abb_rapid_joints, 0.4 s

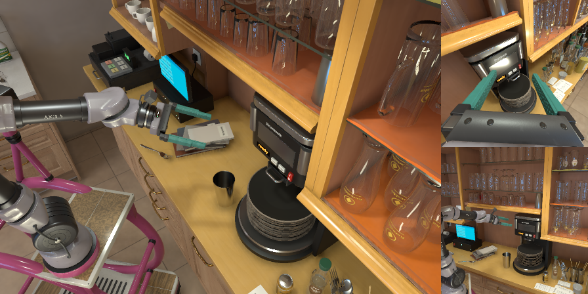R joints -44 -18 -5 126 -95 36 -78, 673 110 1462, 94 13 -31, 4 -96 -27, 80. Camera 883 -531 2062, -18 69 -70, 98 21 -4
MoveAbsJ [-44.4,-18.2,-5.0,125.7,-94.7,35.5,-78.3], vmax, fine, tool0;
g_MoveTo 80.0;

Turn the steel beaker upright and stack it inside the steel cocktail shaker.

MoveAbsJ [-44.2,-11.1,-16.2,116.0,-90.6,10.5,-78.6], vmax, fine, tool0;
